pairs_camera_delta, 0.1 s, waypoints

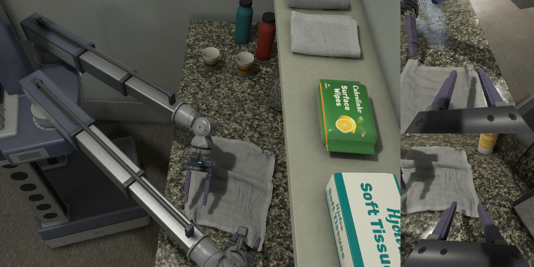R 147 313 1139, 34 -14 93, 90 35 -27, 50. L -15 215 1215, -13 99 10, -98 -14 12, 50. Camera 1174, -1 -60 -80

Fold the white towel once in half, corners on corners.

R: position x=+10 y=-31 z=+14 rotation rx=-0.6 ry=+0.1 rz=-0.1 grip=-4 | L: position x=+5 y=-34 z=+18 rotation rx=+0.1 ry=+0.2 rz=-0.1 grip=-5
